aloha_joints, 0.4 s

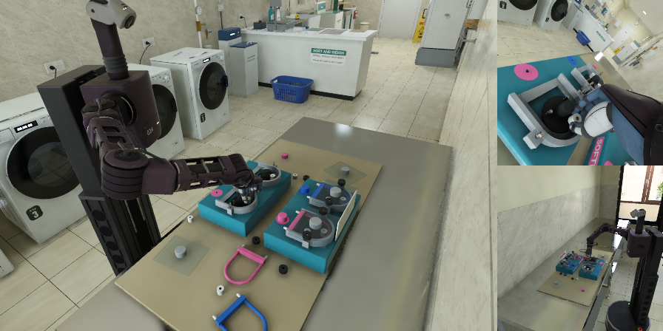R joints 91 56 -109 102 114 -43 -48, 467 -150 100, 1 0 -100, 21 98 0, 10, tips 13 28 104, 21 50 105, 5 50 105, -9 35 47, -19 35 43. Torso joints 738. Base. Camera 605 -854 691, -15 82 -55, 99 15 -5
[1.582, 0.980, -1.901, 1.774, 1.993, -0.744, -0.834, 0.12, 0.013, 0.028, 0.104, 0.021, 0.050, 0.105, 0.005, 0.050, 0.105, -0.009, 0.035, 0.047, -0.019, 0.035, 0.043, 0.738, 0.000, 0.000, 0.000]

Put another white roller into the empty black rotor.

[1.564, 0.976, -1.901, 1.767, 1.988, -0.733, -0.843, 0.18, 0.012, 0.024, 0.104, 0.021, 0.053, 0.105, 0.005, 0.053, 0.105, -0.009, 0.034, 0.047, -0.018, 0.035, 0.042, 0.738, 0.000, 0.000, 0.000]
